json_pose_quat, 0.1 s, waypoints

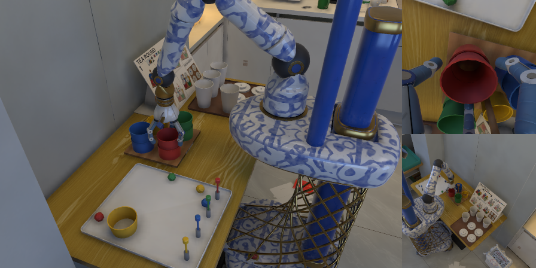R 445 121 821, 1 0 -100, 96 -28 1, 97, tips 0 -57 147, 49 28 146, -49 28 147. Base. Camera -36 970 1558, 30 -74 -60, -93 -37 -1
{"arm": {"position": [0.445, 0.121, 0.821], "rotation": [0.003, 0.801, 0.599, 0.003], "gripper": 0.097, "thumb": [0.000, -0.057, 0.147], "index": [0.049, 0.028, 0.146], "middle": [-0.049, 0.028, 0.147]}, "base": [0.000, 0.000, 0.000]}

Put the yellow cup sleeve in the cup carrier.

{"arm": {"position": [0.444, 0.124, 0.845], "gripper": 0.098, "index": [0.050, 0.028, 0.146]}}
